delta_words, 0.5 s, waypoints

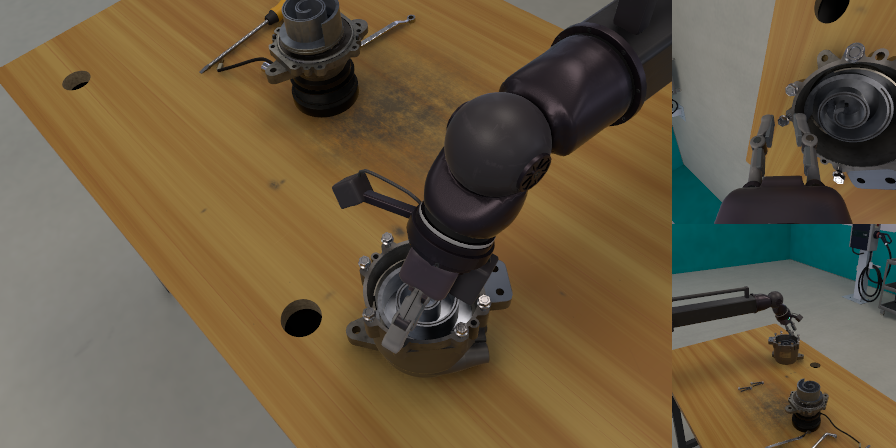R -6 500 240, -40 87 -29, 41 45 79, 22. Camera 628, -11 81 58, 99 13 0

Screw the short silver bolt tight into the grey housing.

R left 1 tipaway 21 ccw 46 tipleft 15
